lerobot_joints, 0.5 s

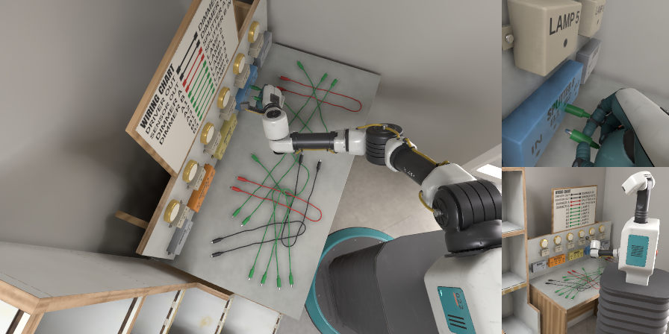R joints 1 44 69 -10 -71 129, 353 -706 840, 34 -34 -88, -47 -87 15, 1, tips 18 34 106, 18 57 108, 7 45 63, -10 43 56, -22 42 51. Torso joints 384. Base. Camera 403 -122 1985, 1 -29 -96, -99 15 -6
{"j1.pos": 1.5, "j2.pos": 43.6, "j3.pos": 69.3, "j4.pos": -9.8, "j5.pos": -70.5, "j6.pos": 128.8, "grip.pos": 1, "thumb_x.pos": 18.2, "thumb_y.pos": 34.3, "thumb_z.pos": 106.2, "index_x.pos": 18.5, "index_y.pos": 56.6, "index_z.pos": 108.1, "middle_x.pos": 6.6, "middle_y.pos": 44.8, "middle_z.pos": 62.9, "ring_x.pos": -9.7, "ring_y.pos": 42.9, "ring_z.pos": 55.6, "little_x.pos": -22.2, "little_y.pos": 42.1, "little_z.pos": 50.7, "t1.pos": 384.5, "forward.pos": 0.0, "left.pos": 0.0, "turn_left.pos": 0.0}

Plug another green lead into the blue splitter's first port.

{"j1.pos": 5.6, "j2.pos": 42.7, "j3.pos": 65.1, "j4.pos": -10.9, "j5.pos": -68.2, "j6.pos": 125.9, "grip.pos": 0, "thumb_x.pos": 18.2, "thumb_y.pos": 40.2, "thumb_z.pos": 104.3, "index_x.pos": 19.5, "index_y.pos": 51.2, "index_z.pos": 106.0, "middle_x.pos": 6.6, "middle_y.pos": 44.3, "middle_z.pos": 63.2, "ring_x.pos": -9.9, "ring_y.pos": 42.6, "ring_z.pos": 55.9, "little_x.pos": -21.6, "little_y.pos": 41.4, "little_z.pos": 51.1, "t1.pos": 384.4, "forward.pos": -0.1, "left.pos": -0.2, "turn_left.pos": 0.0}
